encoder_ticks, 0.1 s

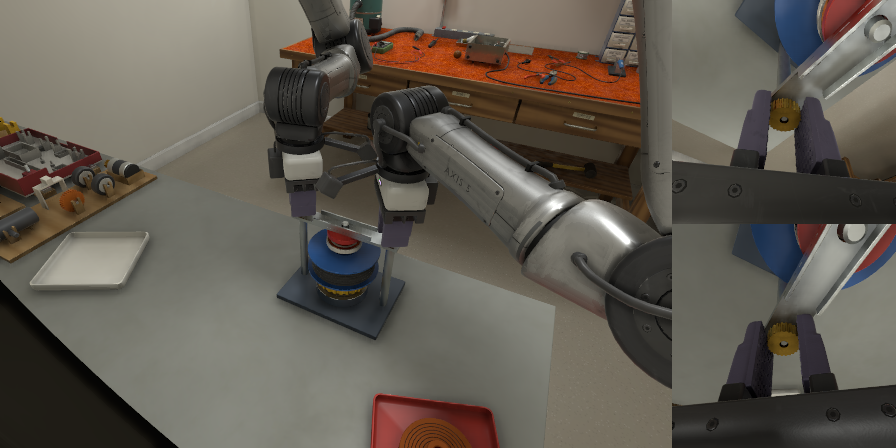R joints -38 -1 -36 131 -22 -99 66, 119 -54 170, 0 0 -100, 64 77 0, 23. L joints 31 31 -113 136 17 -96 -114, 85 98 170, 0 0 -100, -72 -69 0, 23. Torso joints 755. Base. Camera 494 321 531, -62 -50 -61, -64 77 2
1619,2034,1637,3536,1796,924,2797,23,2398,2404,761,3595,2242,957,755,23,755,0,0,2048

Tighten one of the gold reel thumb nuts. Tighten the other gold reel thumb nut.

1619,2034,1637,3537,1796,924,2796,38,2395,2403,762,3595,2241,955,760,38,755,0,0,2048
